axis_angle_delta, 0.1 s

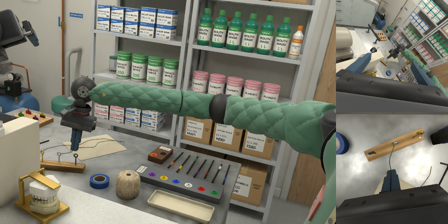R 886 -389 56, 5 16 -99, 98 20 8, 0. L 781 -8 452, 47 -79 -40, -70 -60 38, 110. Camera 263 477 577, 30 -90 -33, -93 -35 11

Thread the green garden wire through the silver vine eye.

right position: 0.2 0.5 0.1; rotation: 0.63 -0.78 0.05 0.5; gripper: 0.0
left position: 0.0 0.0 0.0; rotation: -0.73 -0.67 -0.14 0.1
